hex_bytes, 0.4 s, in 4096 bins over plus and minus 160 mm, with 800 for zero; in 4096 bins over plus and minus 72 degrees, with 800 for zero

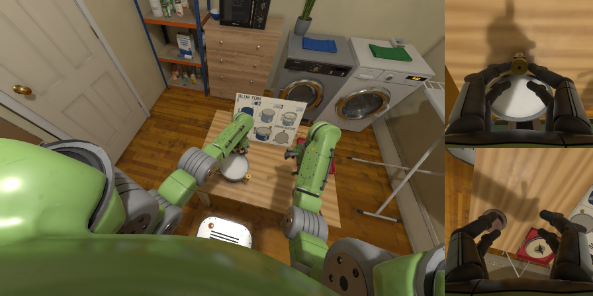R 347 667 300, 0 100 0, -16 0 99, 70, tips 18 -43 146, 18 43 147, -18 43 147, -18 -43 146. L 90 756 433, 0 100 0, 96 0 -29, 28, tips 18 22 146, 18 -22 146, -18 -22 147, -18 23 146. Base. Camera 1627, 0 86 51, 100 0 0

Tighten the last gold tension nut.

80080080080080080071E8008008008008008008008008008008008008068037FE80480082CC788068138028007E08058008248008007C8800800800800
